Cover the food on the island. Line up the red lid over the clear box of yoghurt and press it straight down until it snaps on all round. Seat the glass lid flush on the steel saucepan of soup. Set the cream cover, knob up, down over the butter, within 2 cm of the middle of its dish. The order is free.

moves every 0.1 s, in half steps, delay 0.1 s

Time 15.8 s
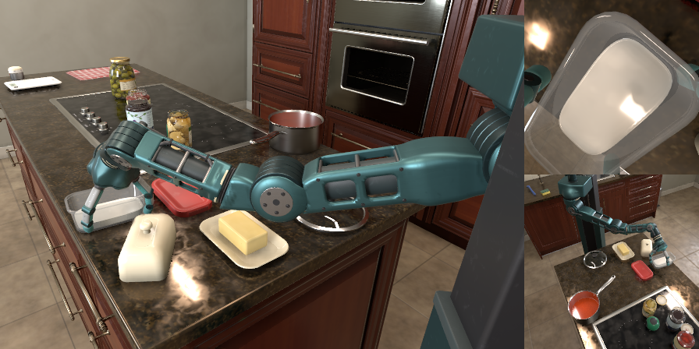C527 R420612427475594525557535426130t500428653i564537652m436537653e509577388

Rt500493499
hold
hold
hold
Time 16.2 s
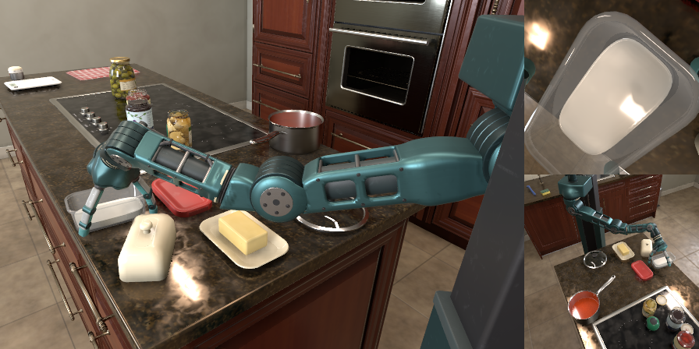C527 R420612427475594525557535426148t500416652i574542652m427542653e509577388

R506496499
R510492497
R510494497
hold
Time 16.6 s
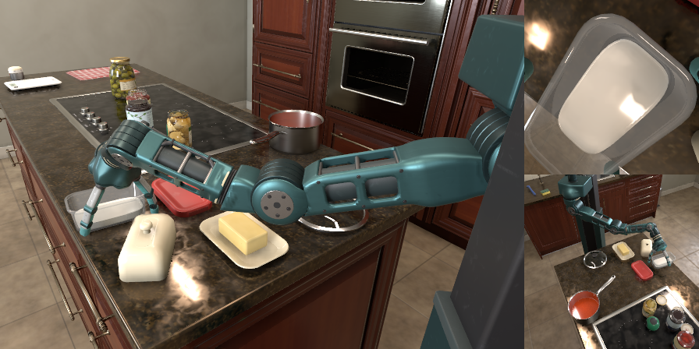C527 R421611427475594525557535426148t500415652i573542653m427542653e509579388

hold
hold
R500496500
R500484500e500484500
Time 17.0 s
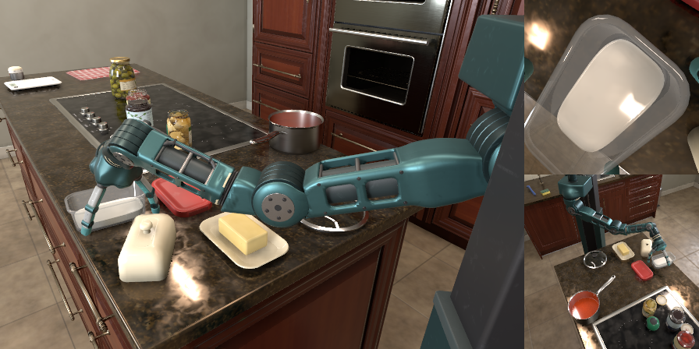C527 R422611427475594525557535426148t500415652i573542653m427542653e509580388

R500468500e500468500
R500452500e500456500
R502448499e498454501
R500450500e500456500
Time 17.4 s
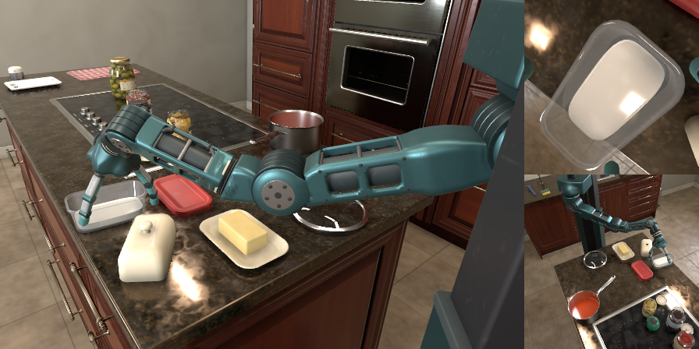C527 R422603427475594525557535426148t500415652i573542653m427542653e509574388

R500460500e500460500
R500464500e501462502
R500468500e503464501
R500482500e503476501
